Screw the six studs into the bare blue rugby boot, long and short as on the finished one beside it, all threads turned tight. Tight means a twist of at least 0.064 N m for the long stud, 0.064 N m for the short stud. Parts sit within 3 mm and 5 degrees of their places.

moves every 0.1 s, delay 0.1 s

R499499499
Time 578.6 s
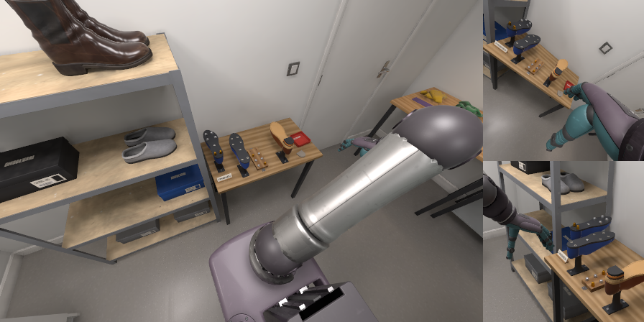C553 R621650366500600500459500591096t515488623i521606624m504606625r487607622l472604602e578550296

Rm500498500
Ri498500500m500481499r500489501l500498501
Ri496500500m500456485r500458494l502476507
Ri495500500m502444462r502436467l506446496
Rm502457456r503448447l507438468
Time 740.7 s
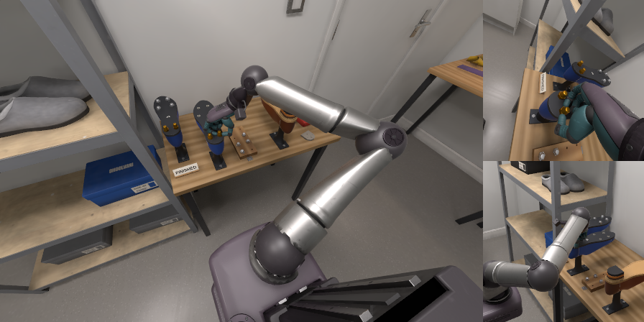C553 R484615364500600500401500511007t518531606i518562608m507544575r490540566l478539559e588579322

R500500499t500502498i501496497m500500498r500501498l501500499
Rt500506497i501493496m500500497r500500497l501500497
Ri501492496m500500497
Rt500506498i501491497m500500497r500500497
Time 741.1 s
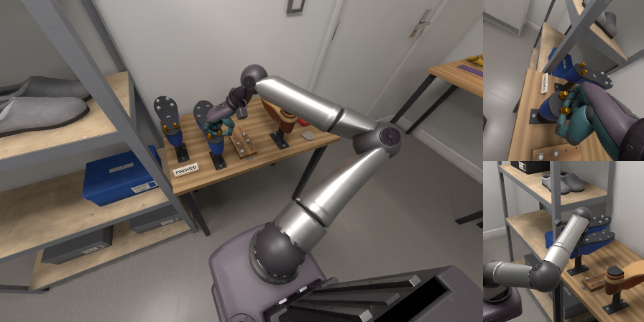C553 R484615364500600500400500506006t518532605i518560607m507544573r490540565l479540558e587579323

Rt501507497i502491496m500500497r500500497l500500498
R501499499500507500500m500500497l500500498
R501500499500525500500i502490495m500500497r500500497l500501498
R502500499500544500500t500508496m500500497r500500497l501501498
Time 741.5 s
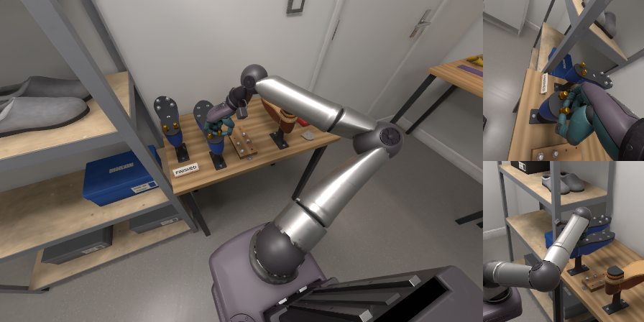C553 R484615364500600500400500507005t518532606i519560608m507544569r491540561l479540555e587579322

R502500498501557500500m500500497l500501498
R502500498501562500500m500500497r500501497l500501498
R502500498501563500500e439410420
R502500497501563501500m500500497l500501498
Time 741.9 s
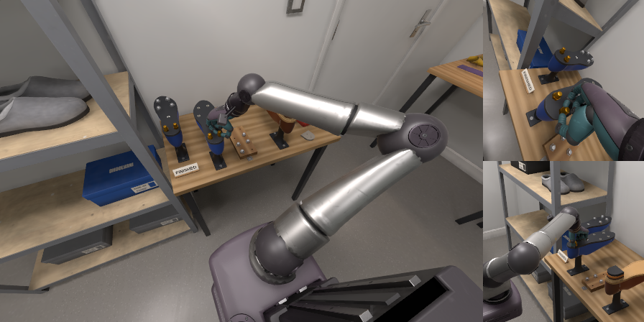C553 R484615364501600500414501550005t518533606i518561608m507544566r491540559l479541553e584558304

R502500497501564501500m500501498r499501499
R501501497501565501500e399447443
R501501498501562500500
R501501498501557500500t501506497r500502499
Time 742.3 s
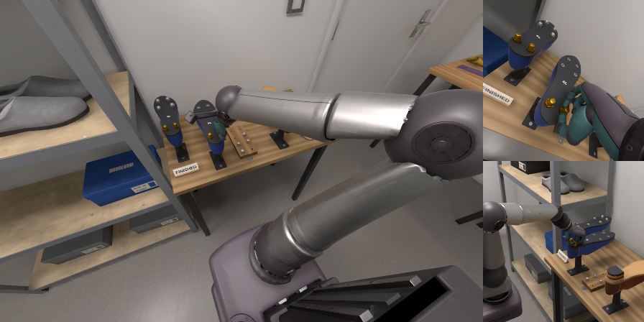C553 R485614364500600500475500597005t518533606i518561609m507545563r490541556l478542551e557534281

R501501498501554500500
R501500497501555500500e390500467
R501501497501555500500t500505498i501491495e390510473
R500501498500542500500t499502499i500497498
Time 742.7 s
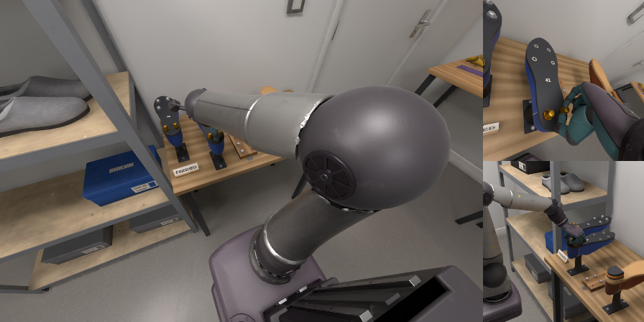C553 R485615364500600500536500593005t519533605i518561609m507545563r490543556l478542551e525528270

R500501498500523500500t499499500i500501500r500499500
R501501499500493500500t500496501i500503500
R502500499500468500500t500494501i500505500
R502500500500450500500t499494501i499506500m500499505r500498503l500499501e602490525
